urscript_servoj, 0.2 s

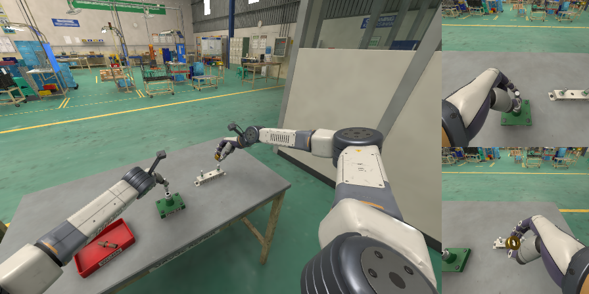R joints 99 78 -114 80 111 -28 29, 618 -506 187, 26 51 -82, 89 -45 0, 28, tips 15 24 124, 23 68 125, 6 68 125, -10 43 56, -22 42 50. L joints 74 -10 -84 55 38 -48 98, 667 -245 156, 8 -59 -80, -99 -13 0, 1, tips 14 -36 124, 16 -58 126, 7 -45 63, -10 -42 56, -22 -42 51. Torso joints 760. Base. Camera 117 -61 645, 63 -58 -52, -67 -74 0
servoj([1.7334, 1.3620, -1.9938, 1.3914, 1.9356, -0.4835, 0.5002]) # right
rq_move(180) # right
set_thumb([0.015, 0.024, 0.124]) # right
set_index([0.023, 0.068, 0.125]) # right
set_middle([0.006, 0.068, 0.125]) # right
set_ring([-0.010, 0.043, 0.056]) # right
set_little([-0.022, 0.042, 0.050]) # right
servoj([1.2930, -0.1720, -1.4648, 0.9542, 0.6654, -0.8446, 1.7093]) # left
rq_move(252) # left
set_thumb([0.014, -0.036, 0.124]) # left
set_index([0.016, -0.058, 0.126]) # left
set_middle([0.007, -0.045, 0.063]) # left
set_ring([-0.010, -0.042, 0.056]) # left
set_little([-0.022, -0.042, 0.051]) # left
set_torso([0.760])
set_base([0.000, 0.000, 0.0000])

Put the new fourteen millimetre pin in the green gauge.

servoj([1.7342, 1.3627, -1.9936, 1.3924, 1.9344, -0.4841, 0.5013]) # right
rq_move(219) # right
set_thumb([0.018, 0.050, 0.116]) # right
set_index([0.021, 0.054, 0.121]) # right
set_middle([0.006, 0.057, 0.121]) # right
set_little([-0.021, 0.042, 0.050]) # right
servoj([1.2839, -0.1744, -1.4749, 0.9551, 0.6322, -0.8383, 1.7265]) # left
rq_move(255) # left
set_thumb([0.017, -0.053, 0.118]) # left
set_index([0.018, -0.040, 0.119]) # left
set_ring([-0.010, -0.042, 0.057]) # left
set_little([-0.021, -0.042, 0.051]) # left
set_base([0.000, 0.000, 0.0001])
